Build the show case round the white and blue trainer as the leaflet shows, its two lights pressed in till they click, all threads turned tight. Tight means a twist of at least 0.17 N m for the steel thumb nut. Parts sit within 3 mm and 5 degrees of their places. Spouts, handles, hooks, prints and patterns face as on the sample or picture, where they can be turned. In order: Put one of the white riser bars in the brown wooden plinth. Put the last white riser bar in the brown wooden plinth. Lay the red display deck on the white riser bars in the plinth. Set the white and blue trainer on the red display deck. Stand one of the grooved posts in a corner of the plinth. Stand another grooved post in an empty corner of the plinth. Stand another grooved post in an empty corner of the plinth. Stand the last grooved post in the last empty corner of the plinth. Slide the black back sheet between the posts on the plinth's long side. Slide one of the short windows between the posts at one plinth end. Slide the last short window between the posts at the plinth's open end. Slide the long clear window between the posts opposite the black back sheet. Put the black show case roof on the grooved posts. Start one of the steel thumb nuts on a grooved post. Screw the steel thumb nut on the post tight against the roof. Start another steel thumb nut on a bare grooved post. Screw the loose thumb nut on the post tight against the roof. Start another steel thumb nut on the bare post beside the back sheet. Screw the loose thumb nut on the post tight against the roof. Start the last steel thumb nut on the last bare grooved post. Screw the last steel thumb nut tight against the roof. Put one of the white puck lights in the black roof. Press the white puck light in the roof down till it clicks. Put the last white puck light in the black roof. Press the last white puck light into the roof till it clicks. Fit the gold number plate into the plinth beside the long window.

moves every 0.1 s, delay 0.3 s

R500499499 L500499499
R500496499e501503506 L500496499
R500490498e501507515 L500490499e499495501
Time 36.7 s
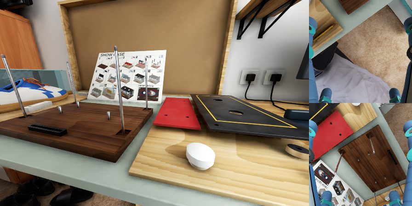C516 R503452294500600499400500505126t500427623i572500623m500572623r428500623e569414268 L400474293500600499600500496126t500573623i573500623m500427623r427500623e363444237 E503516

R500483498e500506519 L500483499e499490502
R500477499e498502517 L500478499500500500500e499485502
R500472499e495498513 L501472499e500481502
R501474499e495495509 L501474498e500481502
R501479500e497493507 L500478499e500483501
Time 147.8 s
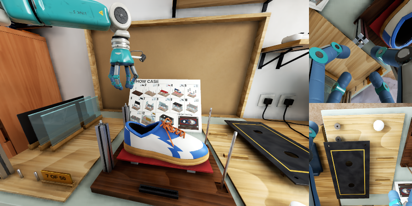C517 R598504278500600500441500581126t500429623i596500608m500571623r404500609e643465224 L471516348499600499599501485040t500526623i527500623m500473623r474500623e414468306 E512517

L478503489t500494498i491500497m500508498r508500498
L465506483500499499500t500498500i497500499m500502500r502500500
L456508478t500501501i502500501m500499501r498500501
L452509476t500503501
L452509476i503500501
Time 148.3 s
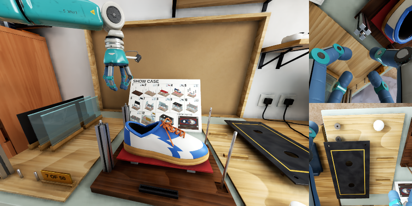C517 R598504278500600500441500581126t500429623i596500608m500571623r404500609e643465224 L465517345499600499599501485033t500523622i522500622m500477622r477500622e409468305 E512517

L452509475r499500500
L452509475500499500500
L451509475
L451509476
L452509476
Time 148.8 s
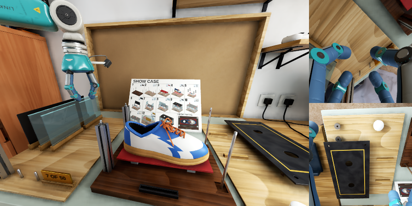C517 R598504278500600500441500581126t500429623i596500608m500571623r404500609e643465224 L439523332500600499599500486038t500526623i525500623m500475623r474500623e384468291 E512517

L452509476
L451509476500499500500
L451510475
L453509476
L457508478
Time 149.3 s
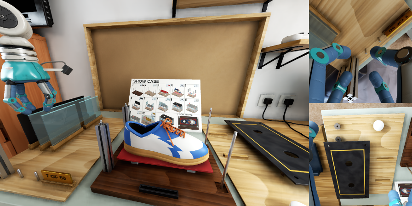C517 R598504278500600500441500581126t500429623i596500608m500571623r404500609e643465224 L412529318500600500599500486038t500526623i525500623m500475623r474500623e365464269 E512517

L465506483
L476504488500499500500
L488502494
hold
hold
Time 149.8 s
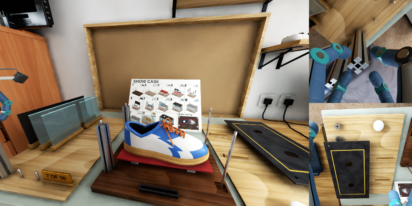C517 R598504278500600500441500581126t500429623i596500608m500571623r404500609e643465224 L390534307500600500599500487038t500526623i525500623m500475623r474500623e360456248 E512517

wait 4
L501498500
hold
L500499500
hold
L499500499t500497500i497500500m500503500r503500500
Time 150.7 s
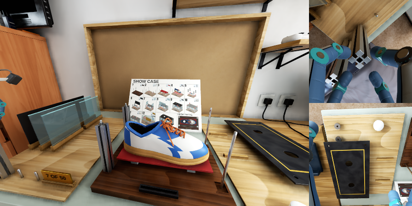C517 R598504278500600500441500581126t500429623i596500608m500571623r404500609e643465224 L388534306500600500599500488038t500526623i525500623m500475623r474500623e359455246 E512517

L499506499500501500500t500495498i492500497m500508497r507500497
L499513500t500498500i498500500m500502500r503500500
R500499500 L499515500t500494498i491500497m500509497r508500497
L499513499t500500501i502500501m500498501r499500501
L500507499t500501501
Lr496500502
